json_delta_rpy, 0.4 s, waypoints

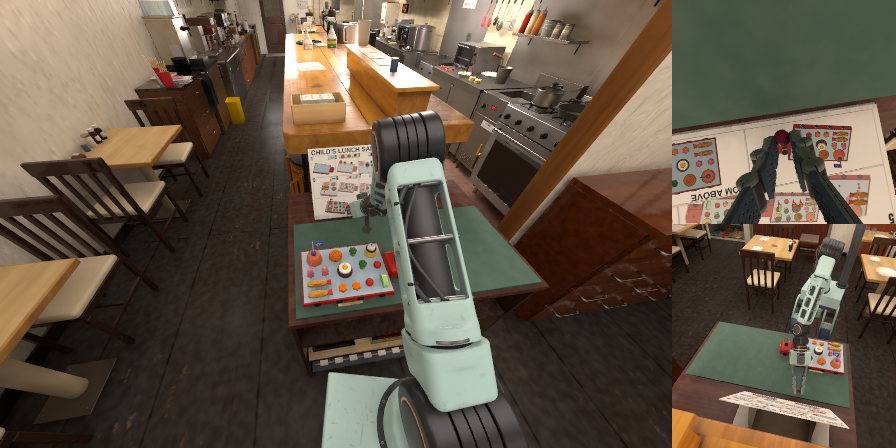R 710 131 69, 64 28 -72, -41 91 0, 17. Base. Camera 1 142 707, 70 6 -71, 8 -100 0

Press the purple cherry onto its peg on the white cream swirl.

{"arm": {"position": {"x": -23.8, "y": 15.6, "z": 8.2}, "rotation": {"roll": -6.5, "pitch": 14.4, "yaw": 16.7}, "grip": 0.00}}
